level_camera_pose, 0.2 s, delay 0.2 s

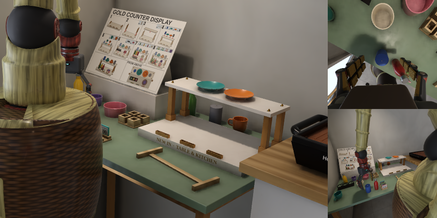R -302 574 1702, 0 100 -1, 99 -1 -13, 111. Base. Camera 635, 2 32 95, 100 -5 0
R425644676500600499599499487111 B500500500

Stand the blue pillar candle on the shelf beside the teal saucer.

R425651675500600500599500487066
